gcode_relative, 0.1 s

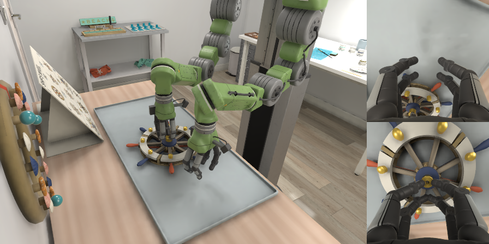R 530 79 64, -1 1 -100, 14 99 1, 11, tips 17 -13 145, 18 14 145, -18 5 145, -18 -5 145. L 512 301 72, 0 0 -100, 97 26 0, 40, tips 19 28 147, 18 -28 147, -18 -28 146, -18 28 146. Base. Camera 877 795 630, -43 -72 -54, -87 50 3

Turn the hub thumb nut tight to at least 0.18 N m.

T1 G91 G1 X-2.0 Y-2.9 Z-0.1 A-0.4 B0.0 C-12.5 S0.0
T1 M100 (index) 0.0 -1.0 -1.0
T1 M100 (middle) 0.0 -1.0 -1.0
T1 M100 (ring) 0.0 1.0 -1.0
T2 G91 G1 X0.0 Y0.0 Z0.0 A0.0 B0.0 C0.0 S40.3
